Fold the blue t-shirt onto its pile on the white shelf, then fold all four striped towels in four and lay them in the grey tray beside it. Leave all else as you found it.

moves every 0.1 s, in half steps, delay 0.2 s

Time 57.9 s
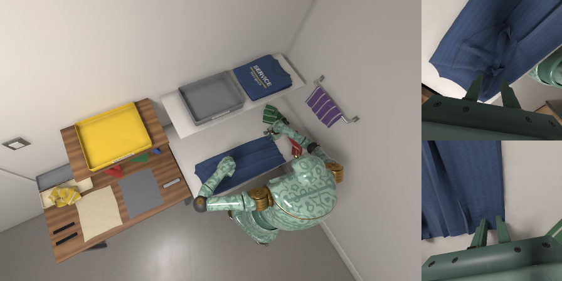C567 R646902431500600500454500589019e707853391 L547875349500600500585500447039e507815288

R488500519
R488500519
R488502516
R489502513
R490500511
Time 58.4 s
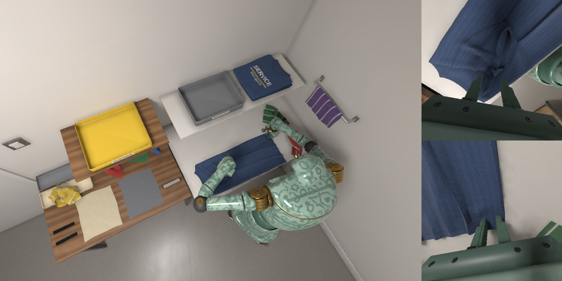C567 R643902436500600500454500589019e702851393 L547875349500600500585500447039e507815288

R492500507500498500503
R494494501500492500503
R494484497500486500500
R492470493501484502500
R490456492501482502500
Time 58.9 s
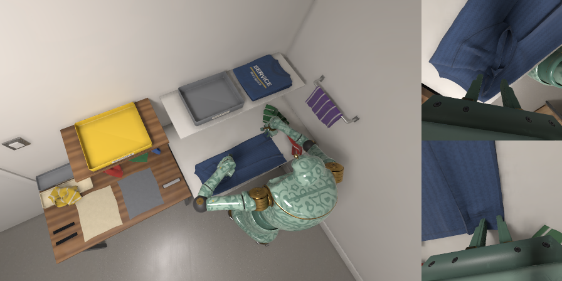C567 R641901437500600500451500587022e698850394 L547875349500600500585500447039e507815288

R490444492500482500500
R488436488500482500503
R487430486500484500500
R489434485499484498500
R494458490
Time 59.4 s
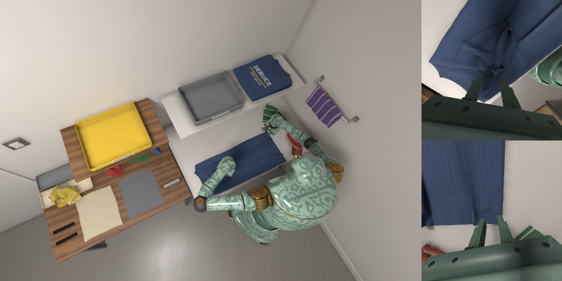C567 R638887435500600500437499578025e699846397 L547875349500600500585500447039e507815288

hold
hold
R500500500
hold
B500503501
B499509504
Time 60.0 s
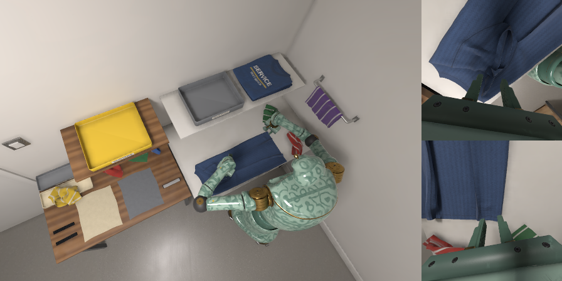C567 R637880433500600500433500574025e699841400 L547875349500600500585500447039e507815288

B497516507
B496522510
B495528512
B494533515
B494538517
